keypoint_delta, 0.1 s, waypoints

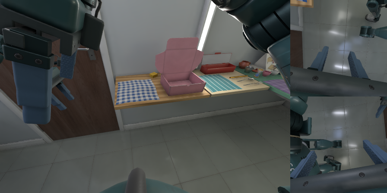R -138 88 138, -42 90 -15, -30 2 95, 110. L -306 266 308, 25 97 1, 4 0 -100, 48. Base. Camera 421, 0 61 79, 100 0 0

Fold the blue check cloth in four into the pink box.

R503495507514534551505480544 L501500500499500499499500499
